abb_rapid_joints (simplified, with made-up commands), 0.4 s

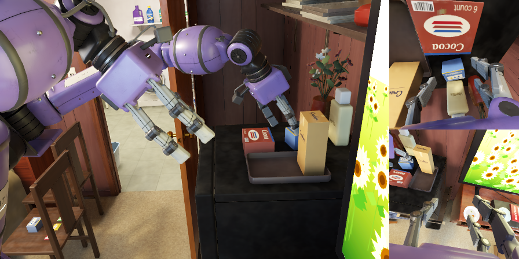R joints 148 81 -88 116 90 -86 -108, 571 -160 1354, 64 -7 -76, -11 -99 0, 80. L joints 129 46 -93 55 92 -72 45, 831 123 1222, 49 7 -87, -13 99 0, 91. Torso joints 470. Camera 576 -626 1565, 0 91 -41, 100 -4 -9
T_ROB_R: MoveAbsJ [148.4,81.3,-87.7,116.4,90.1,-86.3,-107.8], v10, fine, tool0;
T_ROB_R: g_MoveTo 79.8;
T_ROB_L: MoveAbsJ [128.6,46.4,-93.0,54.5,92.0,-72.4,44.5], v10, fine, tool0;
T_ROB_L: g_MoveTo 90.6;
Set_torso [469.8];

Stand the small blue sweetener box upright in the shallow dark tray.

T_ROB_L: MoveAbsJ [125.7,44.1,-92.5,50.5,91.1,-70.0,42.9], v100, fine, tool0;
